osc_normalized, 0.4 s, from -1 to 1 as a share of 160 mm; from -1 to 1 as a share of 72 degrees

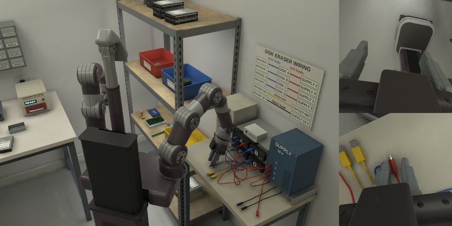R 339 -317 32, -19 29 -94, 83 56 0, 22. L 323 257 241, 0 0 -100, 0 -100 0, 94. Base. Camera -995 -553 1138, 81 29 -51, 31 -95 -4

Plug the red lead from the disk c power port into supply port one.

[0.000, -0.023, -0.002, 0.004, -0.001, 0.022, 0.53, -0.002, -0.001, 0.001, 0.000, 0.000, 0.000, -1.00, 0.000, 0.000, 0.000]
